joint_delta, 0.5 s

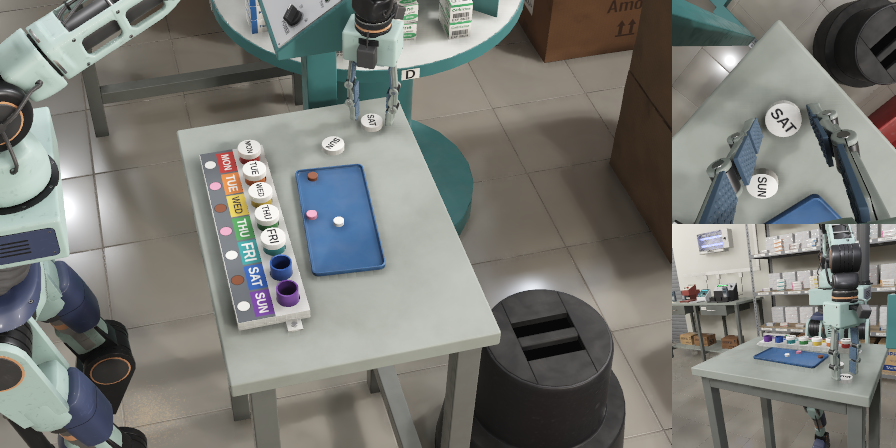R joints -18 66 3 54 -4 60 -38, 653 216 34, 0 -2 -100, 86 -50 0, 53. Torso joints 422. Camera 226 -1313 1329, 16 69 -71, 97 -24 -1

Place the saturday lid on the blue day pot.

R500509500498499493500500
